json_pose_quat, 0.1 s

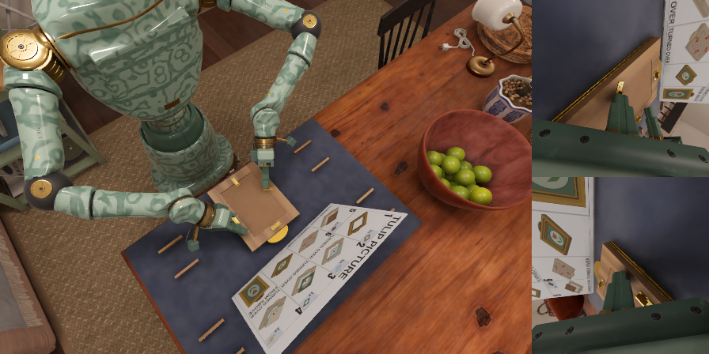R 651 -76 49, 58 46 -68, -53 -43 -74, 0. L 576 74 53, 58 -44 -69, 54 -42 73, 0. Base. Camera 833 -159 886, -30 27 -91, 63 77 2
{"right": {"position": [0.651, -0.076, 0.049], "rotation": [0.362, -0.826, 0.395, -0.176], "gripper": 0.000}, "left": {"position": [0.576, 0.074, 0.053], "rotation": [0.354, 0.825, 0.404, 0.176], "gripper": 0.000}, "base": [0.000, 0.000, 0.000]}

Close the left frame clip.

{"right": {"position": [0.651, -0.077, 0.044], "rotation": [0.358, -0.827, 0.396, -0.174]}, "left": {"position": [0.584, 0.065, 0.053], "rotation": [0.353, 0.825, 0.404, 0.175]}}
